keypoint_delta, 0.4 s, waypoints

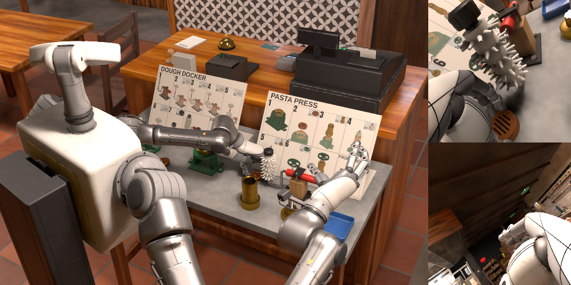R 243 727 982, 9 -2 100, 90 -43 -9, 104, tips 9 -10 133, 25 112 135, 7 113 135, -11 113 131. L 82 1158 1480, 2 100 -1, -100 2 -4, 41, tips 14 -22 134, 26 -79 135, 7 -79 134, -11 -43 68. Base. Camera 1174, -4 56 83, 100 6 0

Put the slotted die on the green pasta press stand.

R500500500500500500500500500i500500500r500500500 L499497501515499500486499499t501478495i499511498m499510497r500499495 B500500500
